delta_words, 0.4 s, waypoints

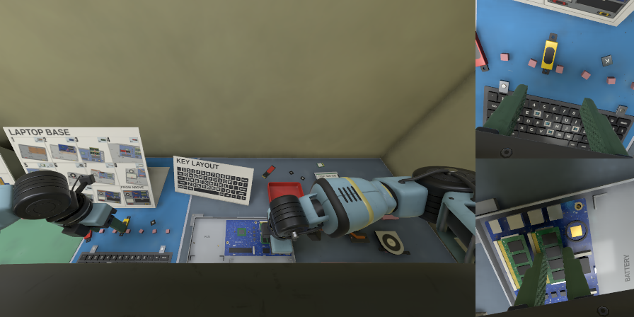R 112 562 130, 0 100 0, -1 0 -100, 20. L -378 492 143, -1 100 -1, 100 1 -1, 63. Base. Head 0 50. Camera 585, 0 77 64, 100 0 0

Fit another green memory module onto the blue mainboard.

R up 6 tipaway 0 L right 0 E500500
